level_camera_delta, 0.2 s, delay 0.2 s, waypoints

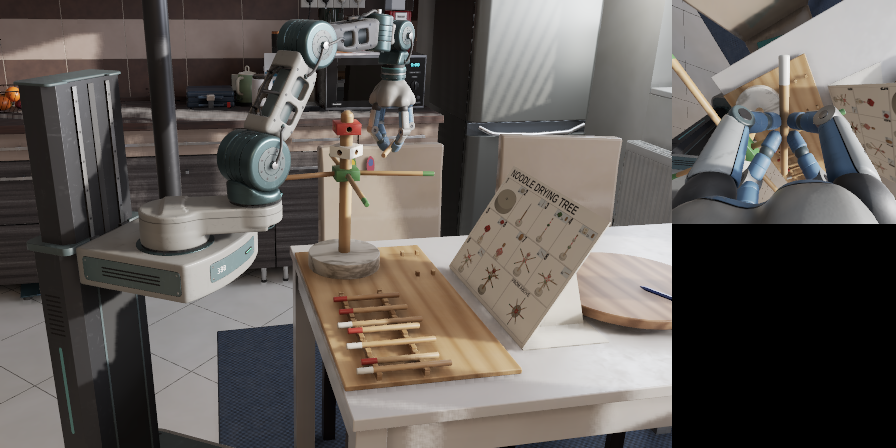R 140 378 1639, 0 100 0, 51 0 -86, 17, tips 0 -18 156, 18 0 156, 0 18 157, -18 0 156. Base. Camera 1439, 0 34 94, 100 -1 0

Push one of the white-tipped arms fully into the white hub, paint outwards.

R470495550500537500485t500507497i487500494m500487494r512500494 B500500500
